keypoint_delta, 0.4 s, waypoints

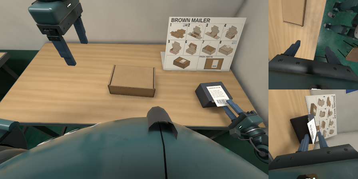R 427 497 273, -15 16 98, -2 -99 16, 31. L -156 209 288, 1 100 -1, -10 0 -100, 86. Base. Head 9 54. Camera 579, 0 81 59, 100 0 0

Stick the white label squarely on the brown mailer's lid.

R500500500499469505500530495 L501501501500500504499500495 B500500500
